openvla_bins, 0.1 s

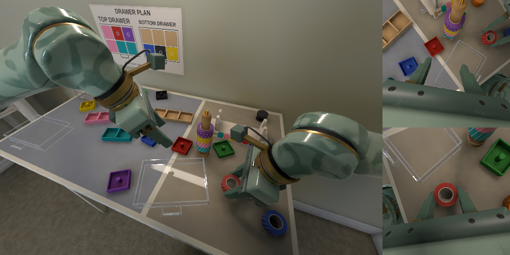R 101 139 356, -36 55 75, 41 -63 66, 44. L -67 10 345, 41 52 75, 36 66 -66, 61. Base. Head 8 45. Camera 389, 0 -71 -70

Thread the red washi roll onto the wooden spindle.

126 113 120 128 129 129 97 128 128 128 128 128 128 141 128 128 128 128 128
